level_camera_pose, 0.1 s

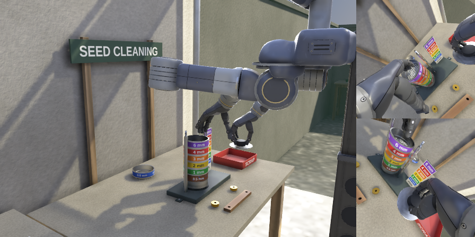R 277 386 1281, 0 100 0, -97 0 25, 32, tips 15 24 124, 21 71 126, 4 71 125, -13 66 122, -27 67 109. L 148 308 1130, 0 100 -1, 64 -1 -76, 96, tips 15 19 120, 21 -112 120, 4 -113 122, -12 -113 118, -28 -111 98. Base. Camera 561, 0 21 98, 100 0 0
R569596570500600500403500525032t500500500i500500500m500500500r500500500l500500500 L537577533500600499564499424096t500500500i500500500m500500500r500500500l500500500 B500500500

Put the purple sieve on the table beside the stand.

R578605576500600500403500523017t502526492i500485496m500491497r500501500 L527577540500600500564500424096t500500499r500501500
